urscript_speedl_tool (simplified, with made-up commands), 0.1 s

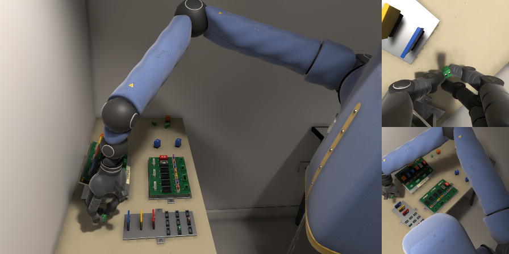R -225 700 699, -18 98 2, -74 -12 -66, 0, tips 0 -12 176, 15 17 179, -15 2 175. Base. Camera 748, 3 47 88, 100 -7 0

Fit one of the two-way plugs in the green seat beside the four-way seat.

speedl(in_tool([0.061, -0.115, -0.119, 0.07, -0.02, -0.71]), a=5)
rq_move(255)
set_thumb([0.000, 0.000, 0.000])
set_index([0.000, 0.000, 0.000])
set_middle([0.000, 0.000, 0.000])
set_base([0.000, 0.000, 0.00])
